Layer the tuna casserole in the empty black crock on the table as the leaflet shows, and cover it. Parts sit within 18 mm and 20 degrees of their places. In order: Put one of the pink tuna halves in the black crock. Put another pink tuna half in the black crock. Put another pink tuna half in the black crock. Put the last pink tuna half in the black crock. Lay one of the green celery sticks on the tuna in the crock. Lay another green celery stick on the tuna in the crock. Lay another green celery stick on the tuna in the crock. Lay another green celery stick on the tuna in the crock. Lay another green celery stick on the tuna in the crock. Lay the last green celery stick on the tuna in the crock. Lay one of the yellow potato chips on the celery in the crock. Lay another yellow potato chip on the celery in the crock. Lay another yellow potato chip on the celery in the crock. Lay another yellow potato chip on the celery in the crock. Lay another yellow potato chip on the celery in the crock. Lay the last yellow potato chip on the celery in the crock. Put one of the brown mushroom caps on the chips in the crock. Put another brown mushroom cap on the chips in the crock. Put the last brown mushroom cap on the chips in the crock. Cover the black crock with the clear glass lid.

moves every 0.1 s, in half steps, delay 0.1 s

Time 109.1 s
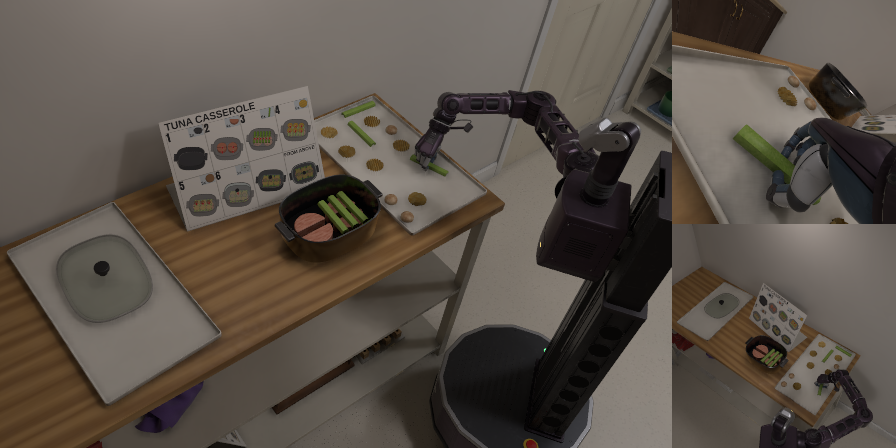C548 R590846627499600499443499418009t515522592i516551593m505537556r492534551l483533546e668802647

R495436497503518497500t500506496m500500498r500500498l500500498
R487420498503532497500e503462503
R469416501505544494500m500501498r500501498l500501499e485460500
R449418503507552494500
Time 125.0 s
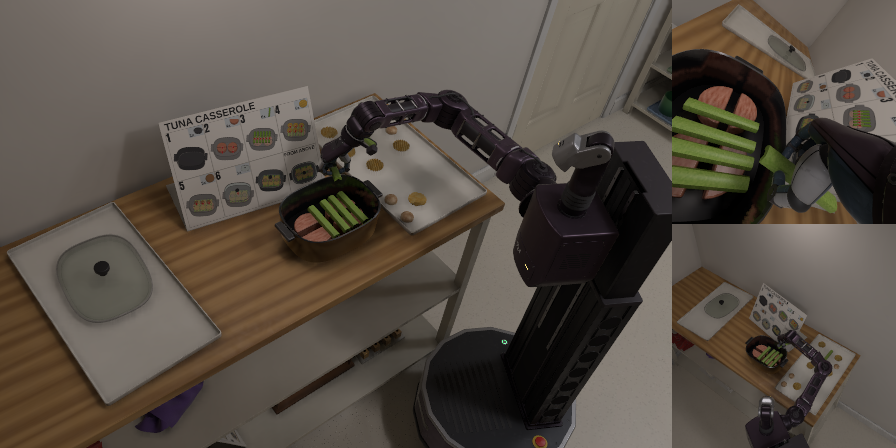C548 R516818579509600502403510477010t514522591i515552593m506537553r491536547l482535543e590786615

R479500387501470498500e446492439
R481500389501472498500e449494436
R481502395499476498500e453496435
R485510415500482500500
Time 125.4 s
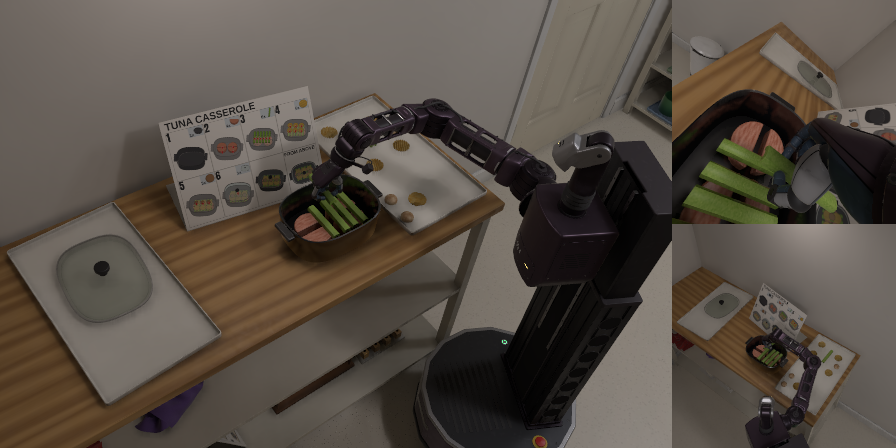C548 R512819556511599505410512457010t514522591i515552593m506537553r491536547l482535543e579784602

R490516440500486500500
R497514468
hold
hold
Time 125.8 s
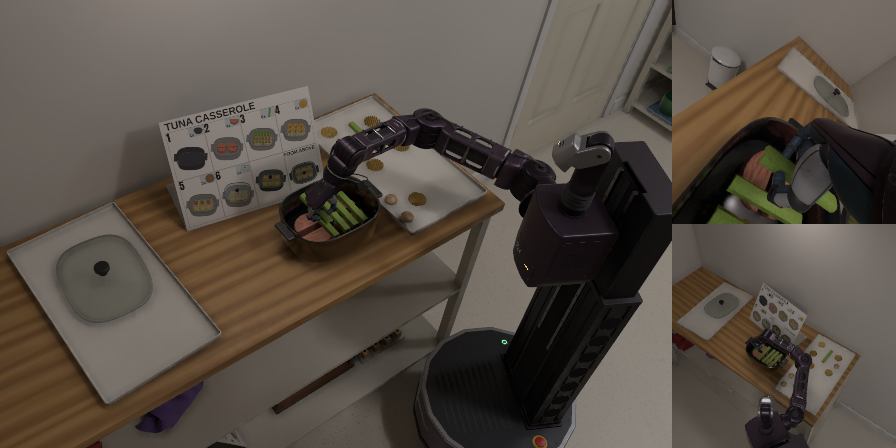C548 R510822545511599505414513450010t514522591i515552593m506537553r491536547l482535543e576785597

R504498499501500502500
hold
hold
R502524499
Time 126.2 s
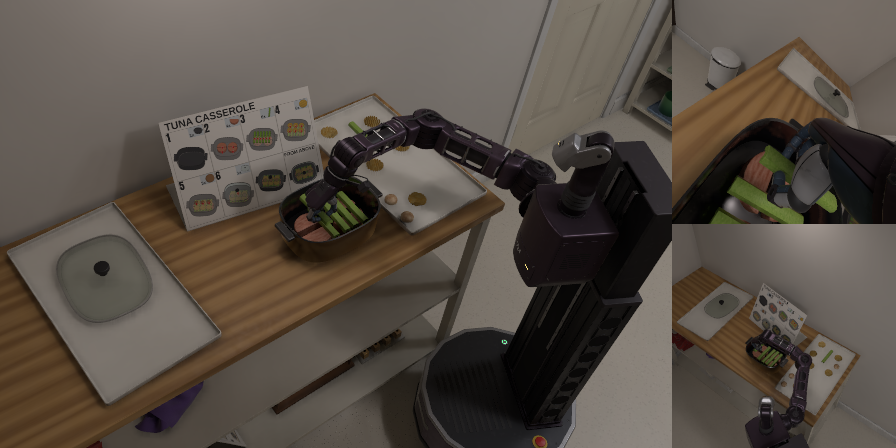C548 R510822545511599505414512450010t514522591i515552593m506537553r491536547l482535543e576785597

R502548501
R502558501
R502548499
R504538499
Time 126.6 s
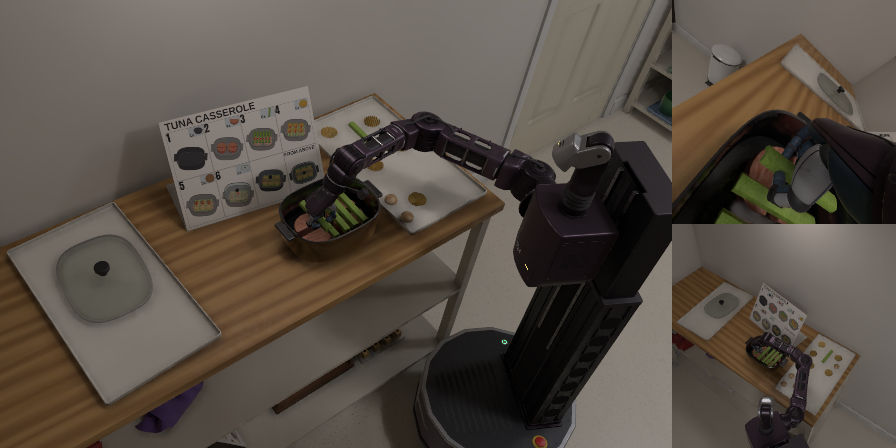C548 R510831546511599506414512450010t514522591i515552593m506537553r491536547l482535543e576790598

R504528499
R502520499
R501516498t499503498i502492496
R501508498500498500500t500501500i501497499
